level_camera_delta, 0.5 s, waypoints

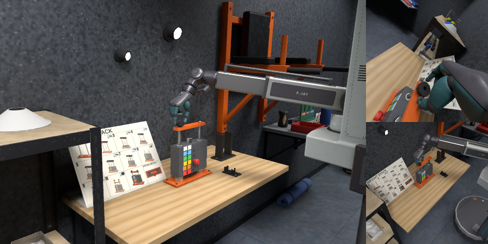R -8 291 1348, 0 100 -1, -75 -1 -66, 25, tips 15 17 122, 15 78 123, 7 36 87, -8 31 78, -18 32 70. Base. Camera 586, 0 21 98, 100 -2 0

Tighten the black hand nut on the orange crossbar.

R499505501500530500491t500507499i500492500m500500500r500500499l500501501 B500500500
